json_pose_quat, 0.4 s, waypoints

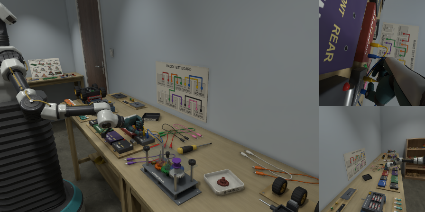R 531 -624 58, 65 -54 -54, 68 73 7, 8, tips 17 30 106, 18 63 108, 6 43 74, -10 40 66, -21 39 60. Base. Camera 26 -1530 533, 53 79 -31, 82 -56 -3
{"arm": {"position": [0.531, -0.624, 0.058], "rotation": [0.458, 0.336, 0.811, -0.144], "gripper": 0.008, "thumb": [0.017, 0.030, 0.106], "index": [0.018, 0.063, 0.108], "middle": [0.006, 0.043, 0.074], "ring": [-0.010, 0.040, 0.066], "little": [-0.021, 0.039, 0.060]}, "base": [0.000, 0.000, 0.000]}

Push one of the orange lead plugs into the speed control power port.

{"arm": {"position": [0.553, -0.613, 0.175], "rotation": [0.415, 0.374, 0.823, -0.100], "index": [0.017, 0.064, 0.108]}}
